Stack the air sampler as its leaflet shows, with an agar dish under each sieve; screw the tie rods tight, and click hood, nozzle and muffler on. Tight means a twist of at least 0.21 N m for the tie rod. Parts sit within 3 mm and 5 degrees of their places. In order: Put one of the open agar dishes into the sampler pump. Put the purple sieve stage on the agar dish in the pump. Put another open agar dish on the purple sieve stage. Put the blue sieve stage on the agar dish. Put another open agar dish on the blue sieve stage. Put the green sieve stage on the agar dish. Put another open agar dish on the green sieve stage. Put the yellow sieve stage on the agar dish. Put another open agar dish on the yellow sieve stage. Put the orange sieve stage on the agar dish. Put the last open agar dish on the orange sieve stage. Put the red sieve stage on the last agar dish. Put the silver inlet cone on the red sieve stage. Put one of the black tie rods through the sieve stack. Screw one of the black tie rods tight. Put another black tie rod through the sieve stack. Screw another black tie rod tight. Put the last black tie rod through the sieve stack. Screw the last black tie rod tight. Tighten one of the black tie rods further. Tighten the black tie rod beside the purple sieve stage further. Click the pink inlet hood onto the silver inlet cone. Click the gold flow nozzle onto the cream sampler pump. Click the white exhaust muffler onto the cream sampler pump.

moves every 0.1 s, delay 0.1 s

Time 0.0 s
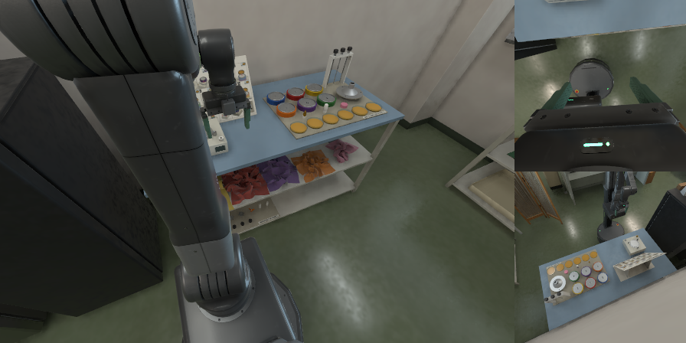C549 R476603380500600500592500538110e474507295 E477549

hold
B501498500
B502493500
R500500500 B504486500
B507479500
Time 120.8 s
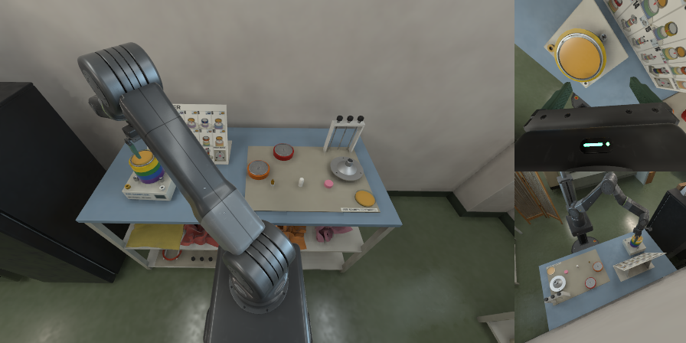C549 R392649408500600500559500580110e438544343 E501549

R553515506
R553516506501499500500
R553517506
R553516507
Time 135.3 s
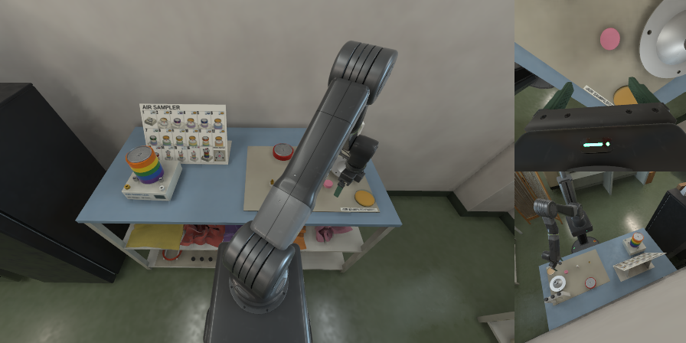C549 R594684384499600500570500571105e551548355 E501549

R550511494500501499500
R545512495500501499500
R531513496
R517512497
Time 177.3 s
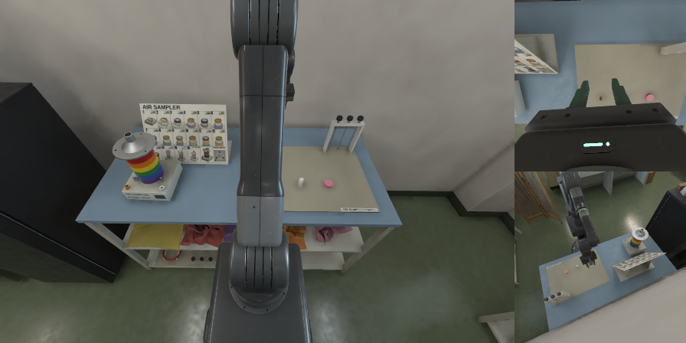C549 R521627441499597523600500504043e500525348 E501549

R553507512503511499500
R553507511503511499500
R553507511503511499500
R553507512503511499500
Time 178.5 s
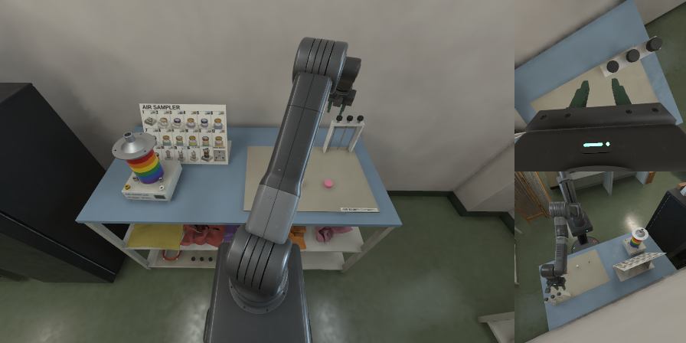C549 R589638458513595530591501458043e531549367 E501549

R517511503
R507506500
hold
hold
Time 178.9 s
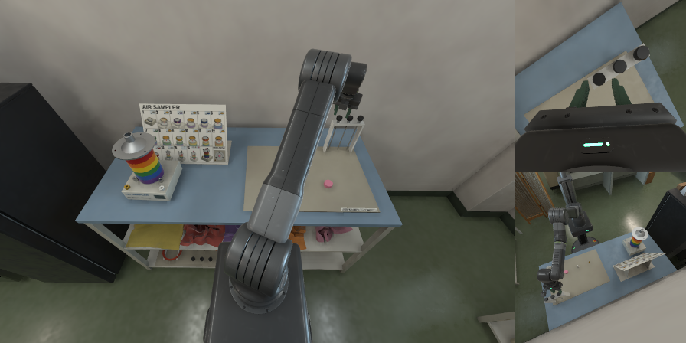C549 R596642459516594530589500454043e536555370 E501549

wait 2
R498498499
R497498499
R496498499
R497499499
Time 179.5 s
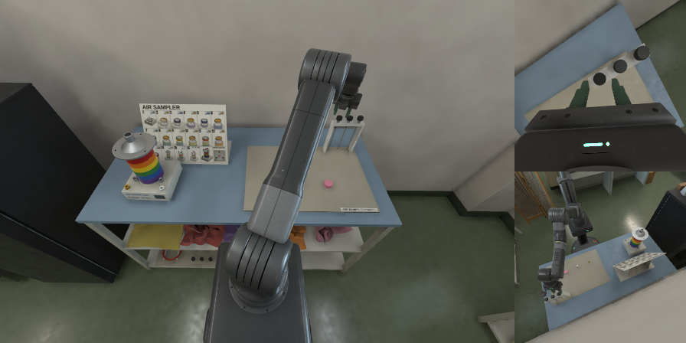C549 R596642459516594530589500454043e536555370 E501549

hold
hold
R502506504500500500496
R504514508
R504519507
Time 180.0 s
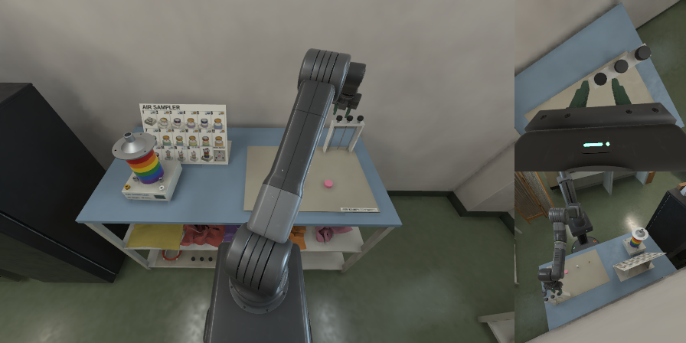C549 R596643460516594530589500454043e536556371 E501549

R501517502500500500506
R499509498
hold
R499498499
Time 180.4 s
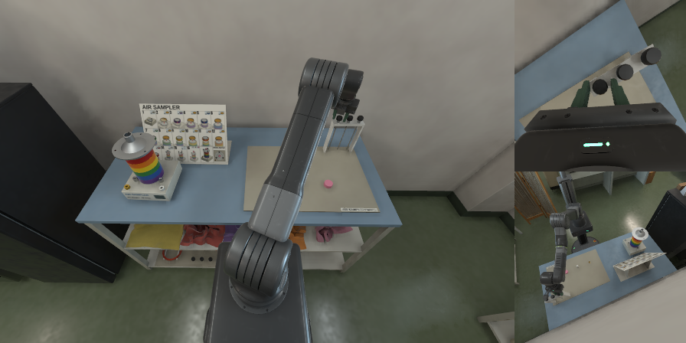C549 R597650462516594530589500454039e537561373 E501549

hold
hold
hold
R499499499500500500479
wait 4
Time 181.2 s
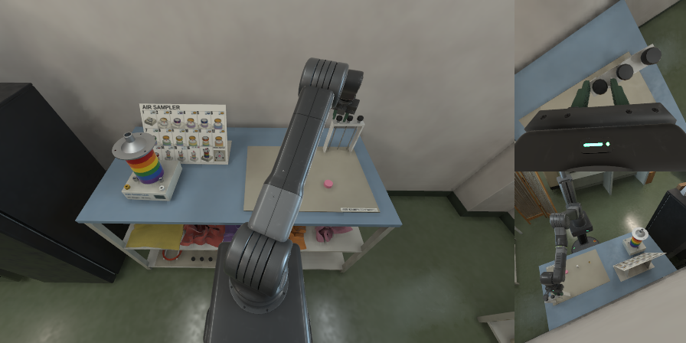C549 R597650462516594530589500454028e537561373 E501549

hold
R499493499
R499483499
R499470499
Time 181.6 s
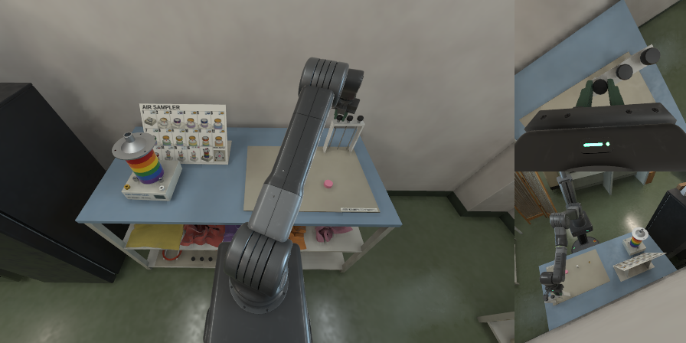C549 R597648462516594530589500454027e537561373 E501549

R498458499
R498449499
R499445499
R499445499
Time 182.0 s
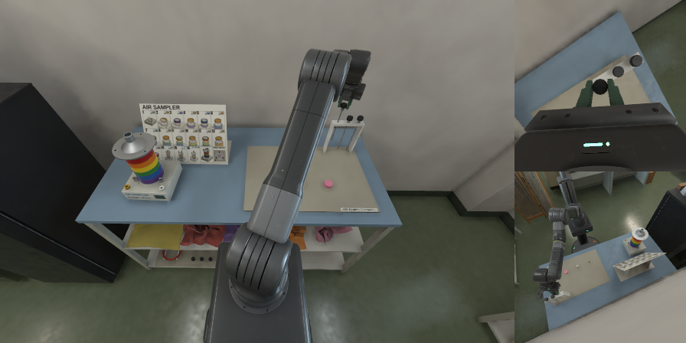C549 R597630462516594530589500454027e536555370 E501549

R499445499
R499445499
R498445498501499500500
R490448497500497500500
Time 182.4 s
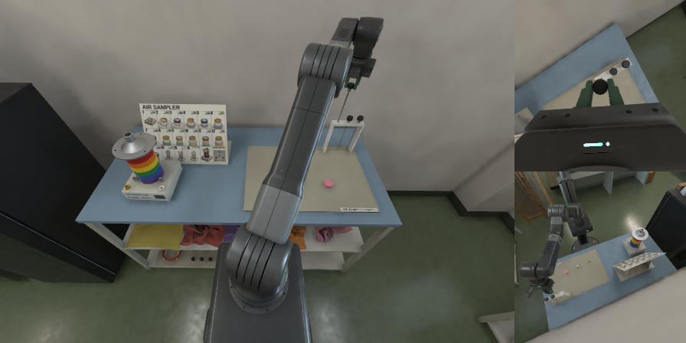C549 R597607462516594530589500454027e535552368 E501549

R479452494500494500500
R466461491500492500500
R457470487500492500500
R451479486500492500500
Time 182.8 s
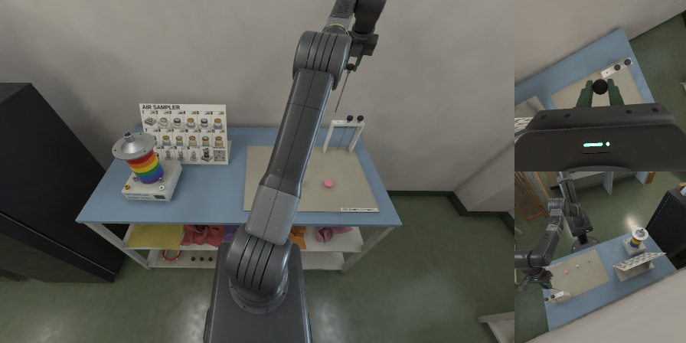C549 R587588459513594532593500462027e531545364 E501549

R448487486500492500500
R447492485500492500500
R446494485500492500500
R446494485500492500500
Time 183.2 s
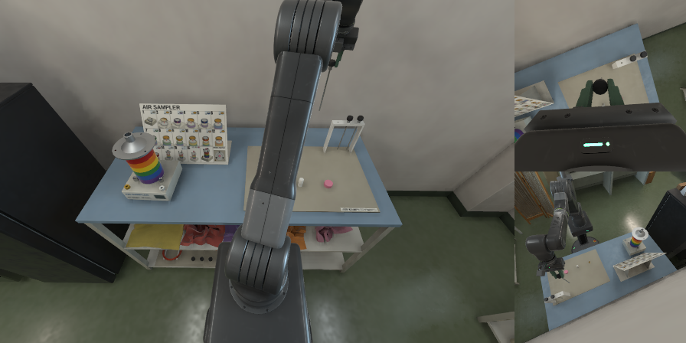C549 R565583454509594533596500473027e519531352 E501549

R447494485500492500500
R447494485500492501500
R447495485500492501500
R447495485499492500500
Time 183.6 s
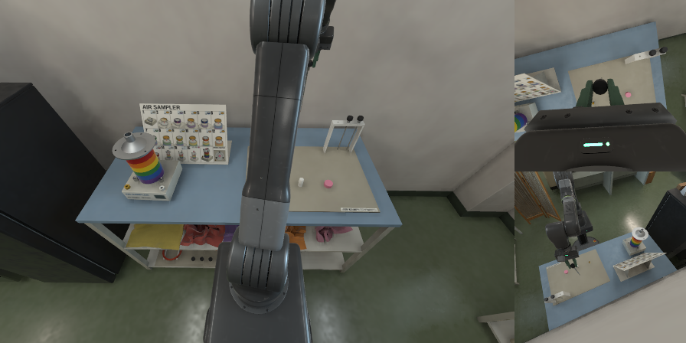C549 R542581448505594534599500485027e509522342 E501549

R447495485499492500500
R447495485500492500500
R447495485500492501500
R447494485500492501500
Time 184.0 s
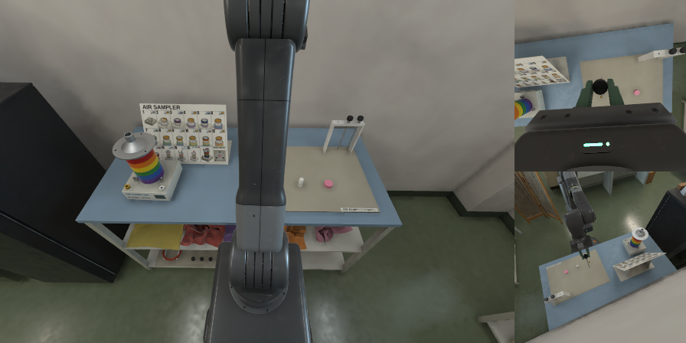C549 R519580442501594534600500497027e501516332 E501549

R447495485500492500500
R447495485500492500500
R448495484500492500500
R448495484500492501500
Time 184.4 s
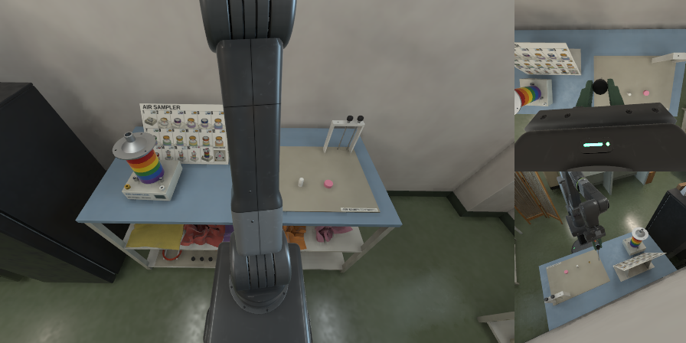C549 R497578436497594534600499509027e495513325 E501549

R448495485500492501500
R448495485500492500500
R448495485500492500500
R448495484500492501500
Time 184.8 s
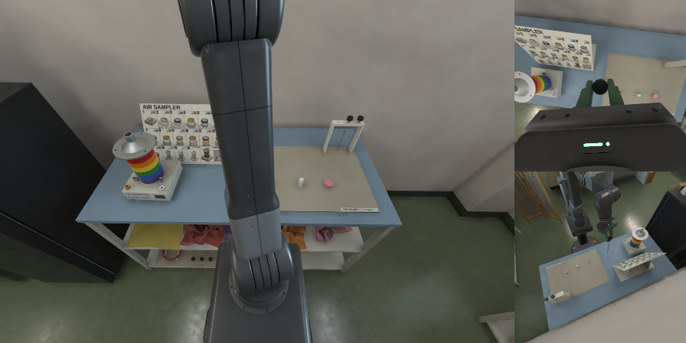C549 R474576430494594534598499520027e490512319 E501549

R448494485500492501500
R448494485500492500500
R448495485500492500500
R448495485500492501500
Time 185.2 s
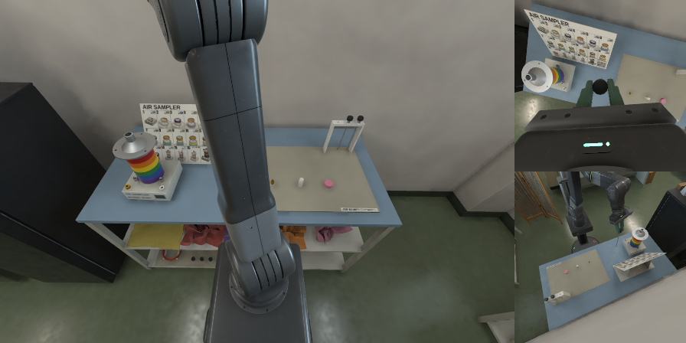C549 R451574424490594533595499532027e485512317 E501549

R448495485500492501500
R449495485500492501500
R449496484500492500500
R448495484500491500500
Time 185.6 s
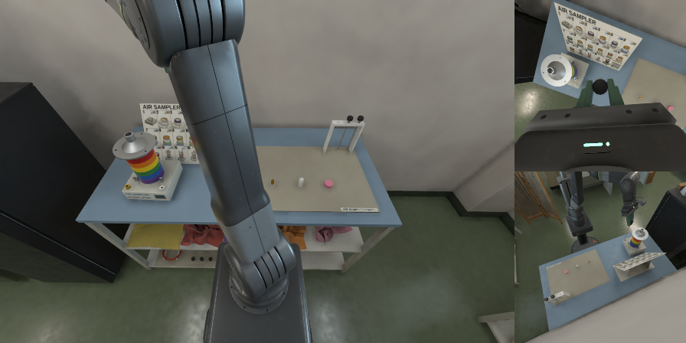C549 R429572418486594531590500543027e479513316 E501549

R448495485500492501500
R449495485500492501500
R449495485500492500500
R449495485500492500500
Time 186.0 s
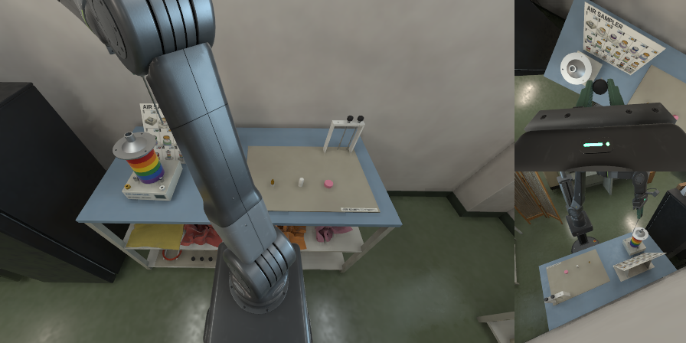C549 R406571411482594529585499553027e471515318 E501549

R449495485500492501500
R449495485500492501500
R450497484500492501500
R450502485500492501500
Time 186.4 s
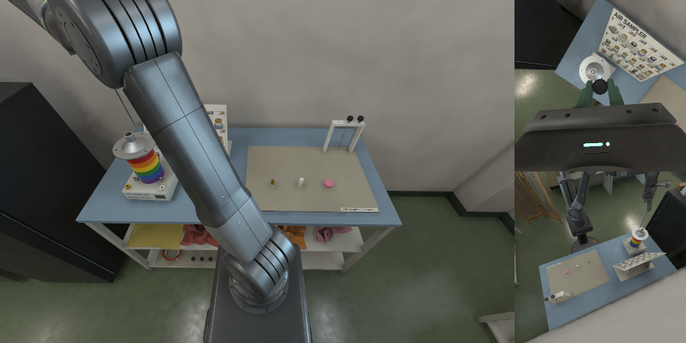C549 R383569405479594527578500563027e459520321 E501549

R451509485500492500500
R457519487500492500500
R467529490500492501500
R481530494500494501500
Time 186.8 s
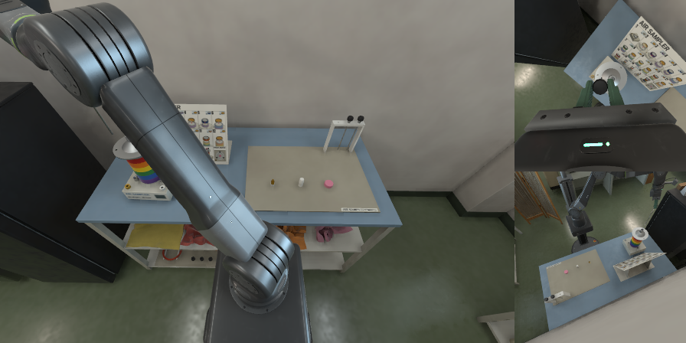C549 R364575400476594524570499572027e447527323 E501549

R493523497
R499514498
hold
R501500498
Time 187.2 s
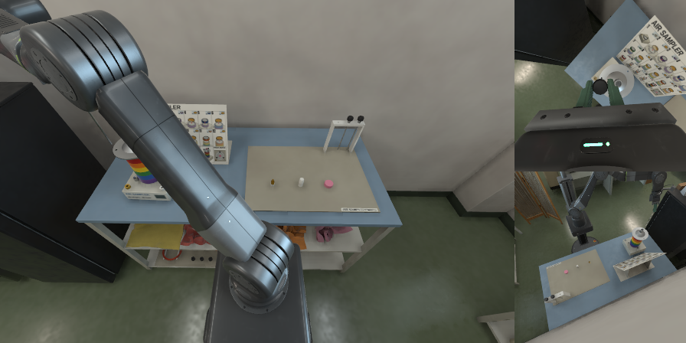C549 R360584399475594523567500574027e444529323 E501549

hold
R501499499500499500500
hold
hold
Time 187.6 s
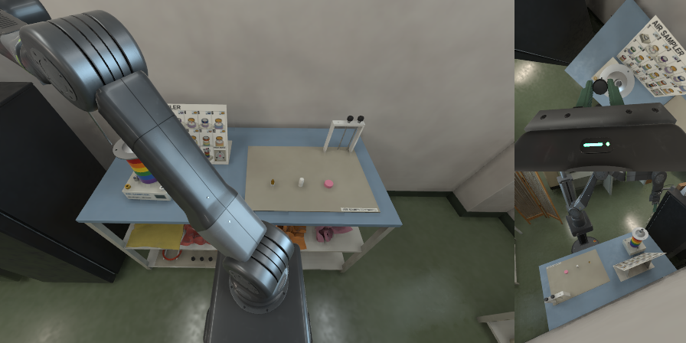C549 R360584399475594523566500575027e444529323 E501549

R502500499
R503502499
R503503499
R503504499
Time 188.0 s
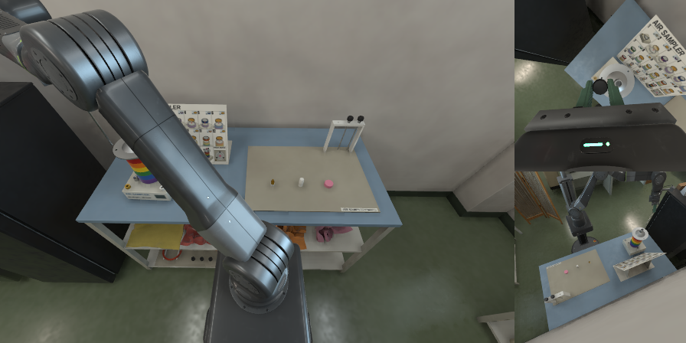C549 R360585399475594523566500575027e444529323 E501549

R502505499
R501505499
R501505499
R501505499
